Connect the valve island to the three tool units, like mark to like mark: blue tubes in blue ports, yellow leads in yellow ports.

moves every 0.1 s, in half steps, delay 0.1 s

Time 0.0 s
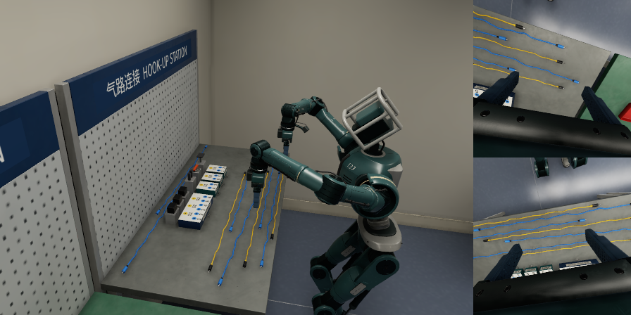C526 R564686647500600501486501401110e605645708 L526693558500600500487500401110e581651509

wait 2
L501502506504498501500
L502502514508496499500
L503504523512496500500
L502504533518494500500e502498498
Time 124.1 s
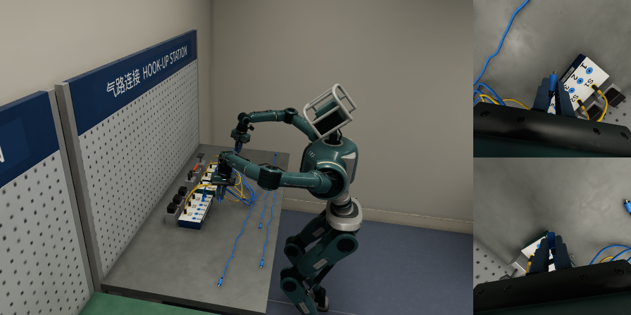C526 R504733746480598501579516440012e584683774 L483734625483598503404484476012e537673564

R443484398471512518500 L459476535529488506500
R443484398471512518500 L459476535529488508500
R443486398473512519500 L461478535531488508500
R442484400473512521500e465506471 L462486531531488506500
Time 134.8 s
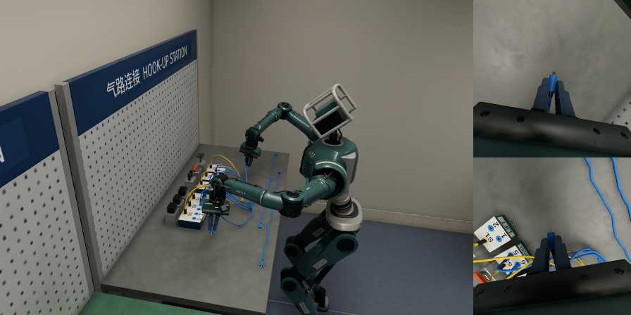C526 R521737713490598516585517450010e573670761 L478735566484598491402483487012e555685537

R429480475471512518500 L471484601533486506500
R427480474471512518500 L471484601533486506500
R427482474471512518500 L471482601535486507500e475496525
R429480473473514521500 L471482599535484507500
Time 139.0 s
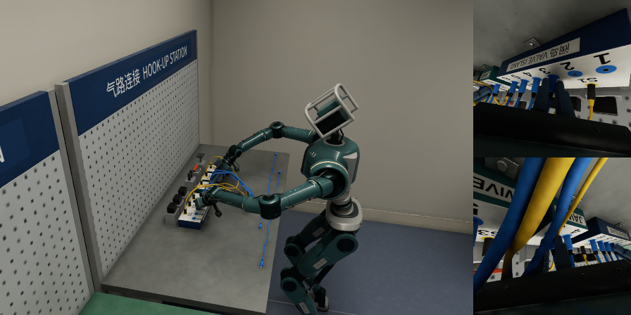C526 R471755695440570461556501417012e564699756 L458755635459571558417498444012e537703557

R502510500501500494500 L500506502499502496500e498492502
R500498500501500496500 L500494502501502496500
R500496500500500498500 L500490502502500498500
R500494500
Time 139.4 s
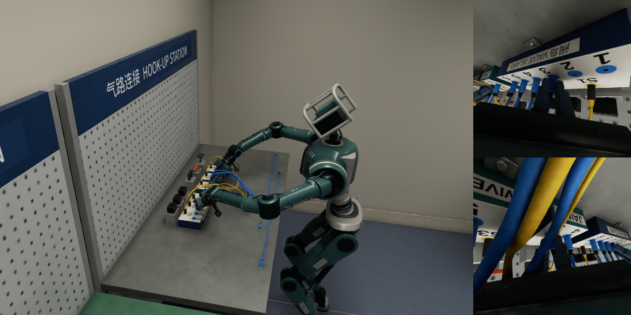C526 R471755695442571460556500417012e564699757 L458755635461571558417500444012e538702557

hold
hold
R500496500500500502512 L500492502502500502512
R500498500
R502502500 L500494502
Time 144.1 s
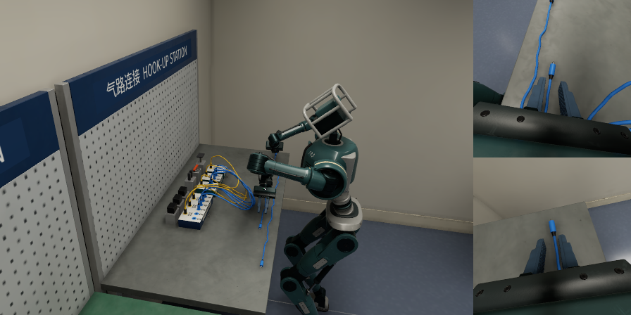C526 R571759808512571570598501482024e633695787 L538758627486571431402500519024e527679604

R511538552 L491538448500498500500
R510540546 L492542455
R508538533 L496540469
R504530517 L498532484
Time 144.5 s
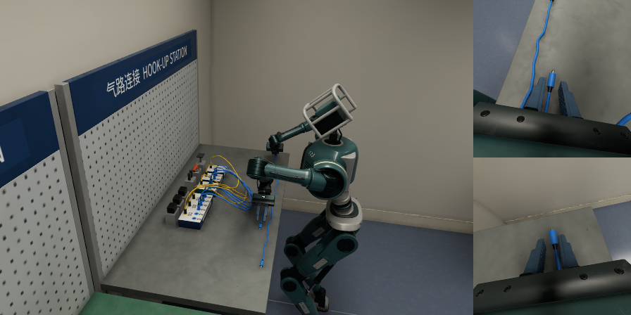C526 R573766818513571569598500482024e633696787 L536766618487571431402500518024e527682598

R501518506e494504499 L499518496
R500506500e500506500
Re500504500
R500504500498500498476 L498502500500500498476
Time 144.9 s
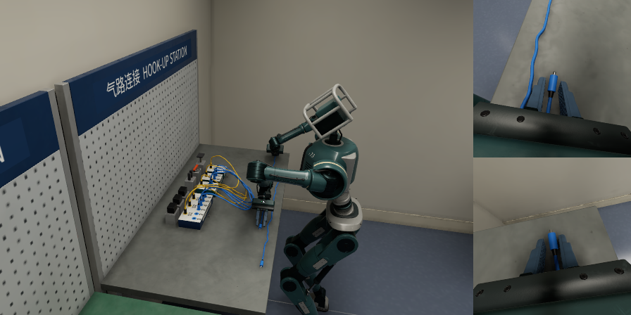C526 R573770820512570570598501482024e632696787 L536770616487571431402499518024e526685598

hold
hold
hold
R506504499500500500500
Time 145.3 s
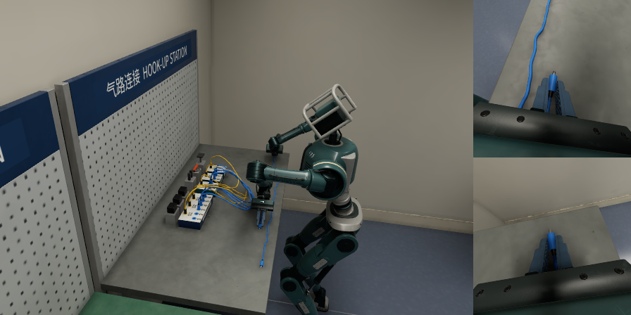C526 R573770820513571570598500482012e632696787 L536770616487571431402500518011e526685597

R504504501
hold
hold
R497476492492504503500 L496480501510496501500
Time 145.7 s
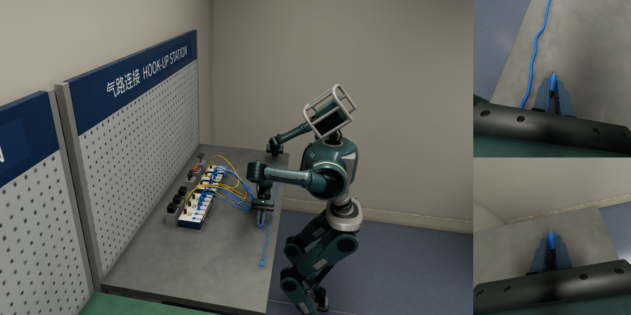C526 R573770820512571570598501482012e632696787 L536770616487571431402500518011e526685597

R488446484483508510500 L490454503520492505500
R477418475476512515500 L486432502528488506500
R472408470474512517500 L481424504531488506500
R461414463471512518500 L475424505531488506500
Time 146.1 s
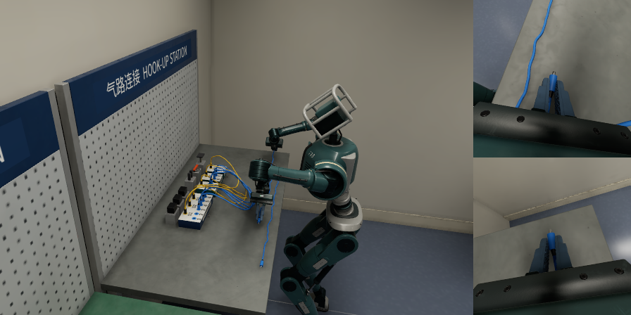C526 R570757816510580559597506476012e637697787 L533759616489581442401494511010e528677588

R451426455469514518500 L469430502531486506500
R442440448471514518500 L462438501531486506500
R435452441471514520500 L455446502533488506500e538480428
R426464436471514520500 L447454501533488508500
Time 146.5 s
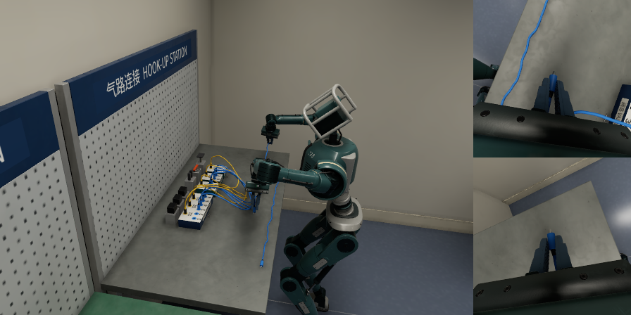C526 R557741804502593537592513463012e631692787 L525743617489593465401488498010e538668565

R420474431471514520500e445480501 L439464500533486508500
R417482429471514520500 L432472499533486506500
R415486426471514520500 L428478499533488506500
R415484426471514520500 L426482498531488508500
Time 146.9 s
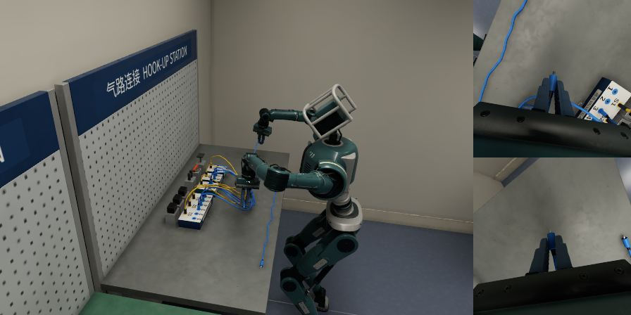C526 R542736791492598519586516452012e622689787 L512736617487598485402485487010e543669556

R415484426471514520500 L424484498531486508500
R413484426469514520500 L421482500533486508500e513516476
R415484426469514520500 L422482498533488508500e511514481
R415482428471512520500 L422480498533488508500e506516487
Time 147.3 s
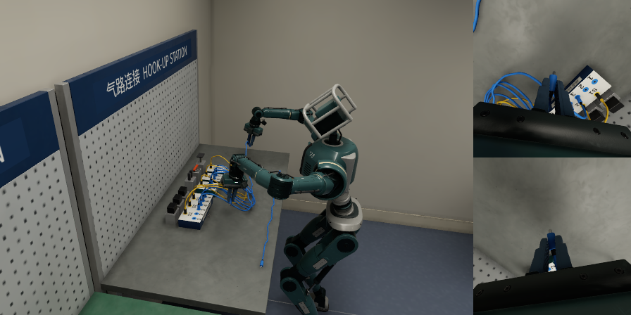C526 R523733775479598498578515440012e610686785 L496732616482598507405484474010e546674550

R415482428471512520500 L421480500533486506500e501518492
R415482428471514520500 L422482498533486506500e499520494
R415482426471514520500 L422482498533488508500e496518497
R415484426471514520500 L422488498533488508500
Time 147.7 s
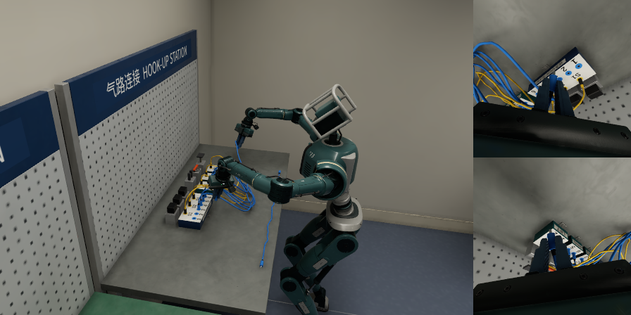C526 R503728757462590478569511428012e597685781 L477727616475591531409489460010e546678548

R415492428471514520500e456502480 L424496498533486508500
R418512433473514521500 L429516501533486508500
R425534438473512519500 L436538500533488508500
R440566452478510517500 L446564499531488506500
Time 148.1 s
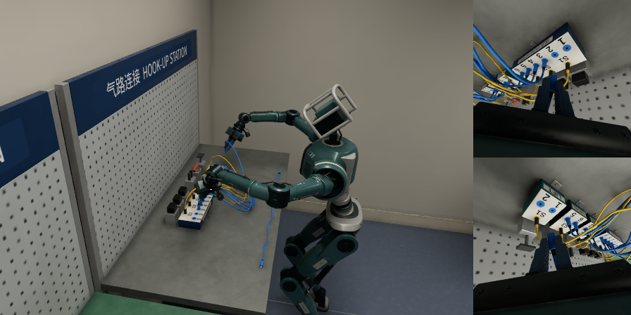C526 R486730742448578464560503420012e587688777 L461730615466580550414495449010e544686549

R456586466484508514500 L456582500528488506500
R476584481491506509500 L474578501518492504500
R491566491496502503500 L488560500508496503500e497530504
R498536498 L498532500e496510503
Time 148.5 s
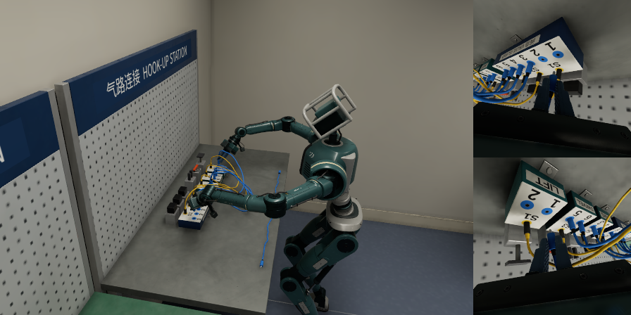C526 R479746737441571460556500417012e584698775 L454745615460571558417500444010e542696549

R500514502
hold
hold
hold
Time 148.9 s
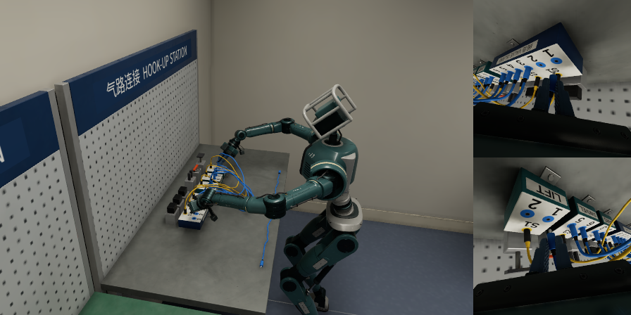C526 R479748737441571460556500417012e583699775 L454747615460571558417500444010e542696549

hold
R502500498
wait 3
R500512502 L498514500
R499524504 L498526500
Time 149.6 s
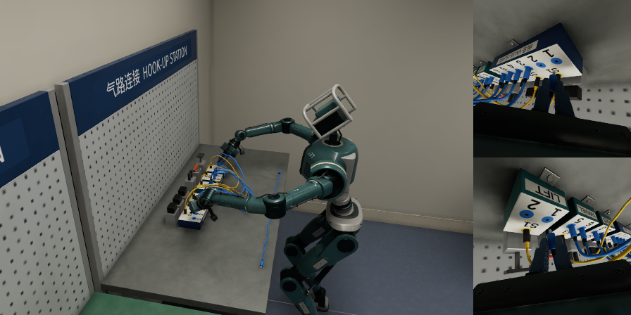C526 R479748737441571460556500417012e583699775 L454747615460571558417500444010e542697550

R500524502e494504497 L500524500
R500516500 L500516500
R500510500 L500510500
R500512500 L500510500
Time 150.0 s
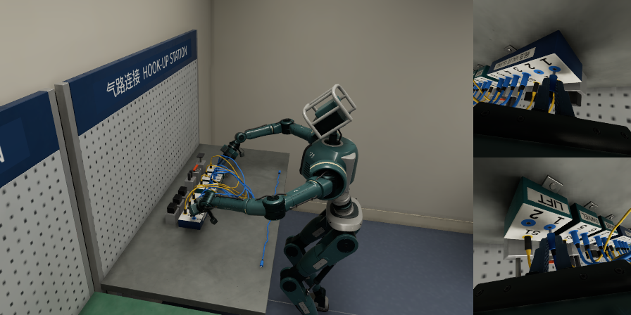C526 R479753737442571460556500417012e583700774 L454752615460571558417500444010e542699550

R500510500500500498500 L502510498
R502516500503500496500 L502516498498500498500
R504530503503500494500 L503530496495500495500
R506546503505500493500 L505544495493500493500
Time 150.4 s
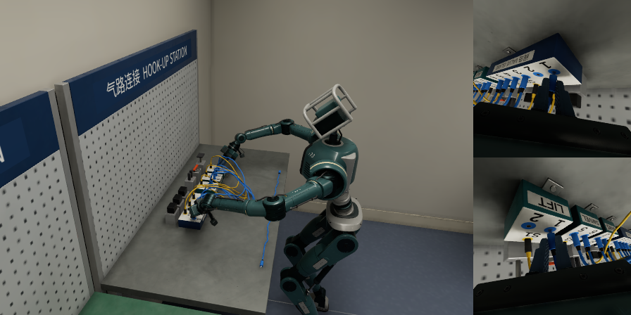C526 R479754737441571461556500417012e583701774 L454753615460571558417500444012e541699550

R507560505506500489500 L505556493491500493500
R509570505508500487500 L507566491489502491500
R509570505 L505562493
R507566505 L505558493
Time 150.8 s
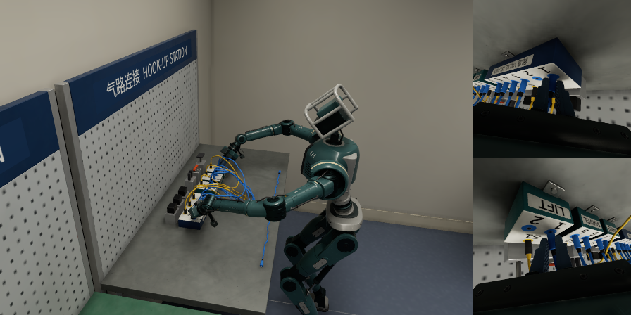C526 R479755737440570462556502417013e582702774 L454755615459571558417499444012e541701551

R504542503502498488500 L503540494493500491500
R500520500499498492500 L502520498497500494500e502494498
R498504498499500496500 L500504500499502496500e502486498
R498492498500500498500 L500490502500502498500e498490500
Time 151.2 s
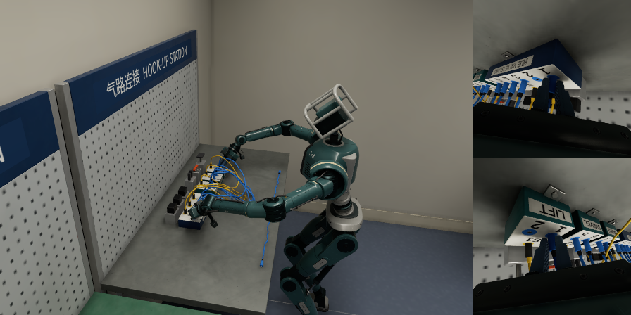C526 R479756737441570460556500417012e583702774 L454755615460571558417500444012e542701550

R498490498500500500500 L500488502500500500500
hold
hold
hold
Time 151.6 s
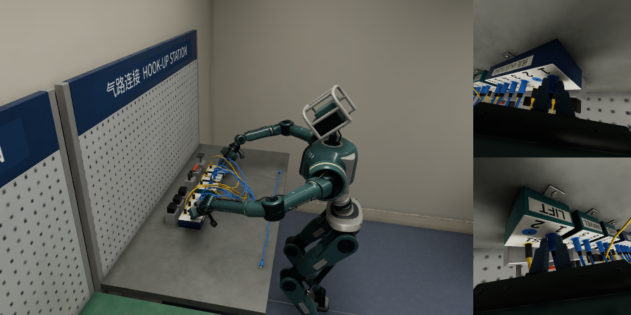C526 R479756737442572461556500417012e583702774 L454755615461572558417500444012e541699550

R498492498497500504512 L500490502504500503512
hold
R498494498 L500492502
R504500503500500500500 L505506493498500498500
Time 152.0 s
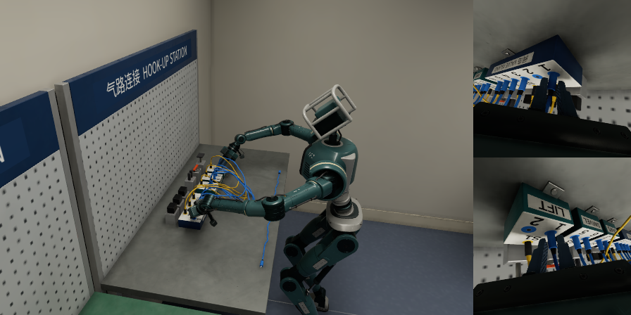C526 R479755737441570460556500417024e583702774 L454753615460570559417500444024e542699550

R517480512502500498500e519480513 L513482479496502497500
R533450523506498497500e526464519 L523452467494502499500
R535424523515492490500 L525426465482506498500
R528416518524488483500 L520416472471512494500
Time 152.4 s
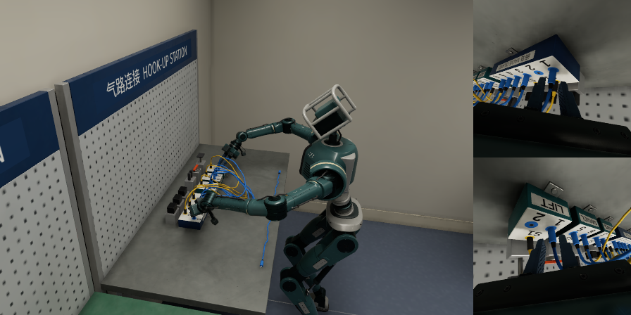C526 R482750740442572461557501418024e586698776 L456749612461572557417499445024e544696547

R528422514529488480500 L521422475465514491500
R539436509529486480500 L532438472465514491500
R554454505529486480500e504452497 L547456468465514491500
R568472503531486478500 L559474463463514491500
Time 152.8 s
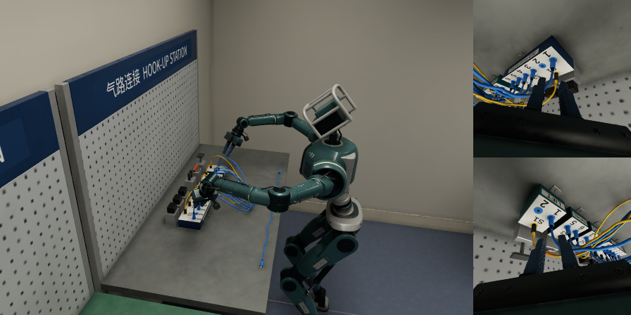C526 R491732743458587474566510426024e587684776 L463731605470587540411490455024e546684546

R581486500531486478500 L572490457463514491500e527470479
R589496499531486480500 L581498454465516491500
R595504498529486480500 L585502453465516491500
R597506499529486478500 L587504451465514491500
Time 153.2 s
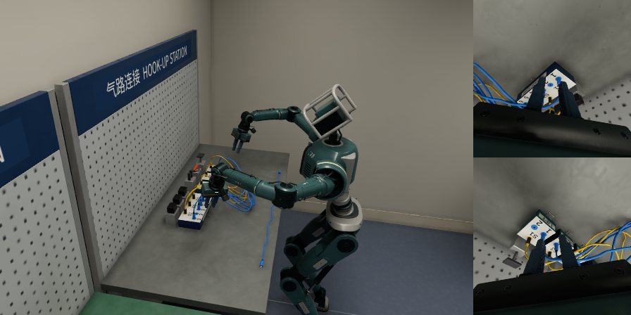C526 R506730743471595490574515435024e591680777 L477729597478595520407485466024e550680543

R597506499531486478500e523484507 L589506449465514491500
R597504497531486478500e522480505 L587506451463514491500
R599504497529486478500 L587504451463514491500
R597504497529486478500 L587504451465514491500
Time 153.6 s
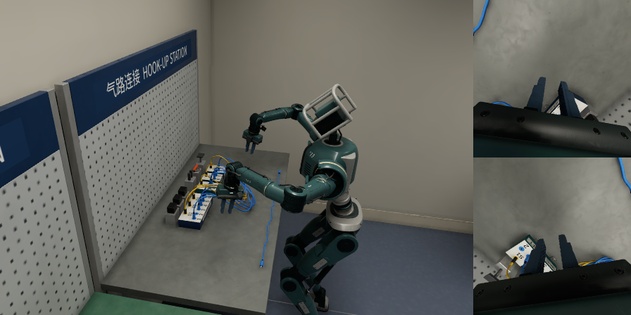C526 R530731742488598512584517448024e598676780 L498730585484598493403483482024e560680535

R595506496531486478500 L587508451465516491500
R593512498531486478500 L585512453463516491500
R585524499529486478500e495492495 L576522456463514491500e522510485
R577536500529486478500 L570534459463514491500e518508488
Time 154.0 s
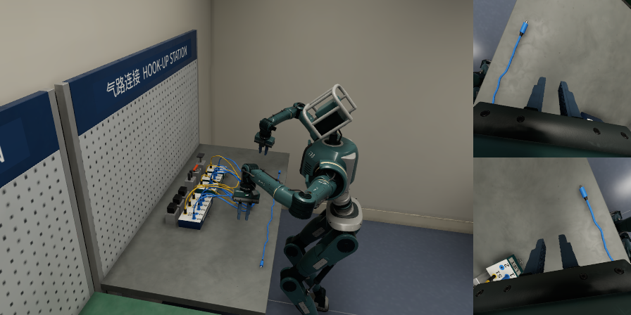C526 R550733742500594534591514461024e599675780 L516732574487594468401485497024e566683530

R569548499531486478500 L563548464465514489500
R561560500531486480500 L557562467465514489500
R552574501531486480500 L549576468463514491500
R546582502529488480500 L542580473465514493500
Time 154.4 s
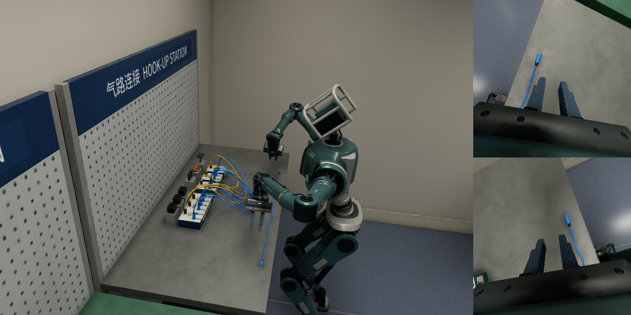C526 R563742742508585553595509472024e593676777 L528742567488585448401492509024e567686529

R536574503524490483500 L533572480471512494500
R526556501520490486500 L524558485478510495500
R514530500511494493500 L513532492488506496500
hold
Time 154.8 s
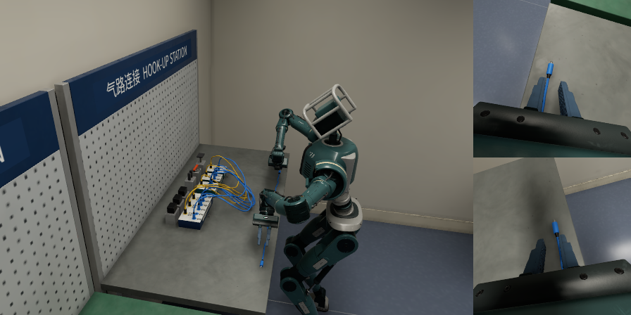C526 R572759743513571569598500481024e578685770 L535758562486571431402500519024e559690534

R502502500
hold
R501502504 L499502496
R505514521 L497514477
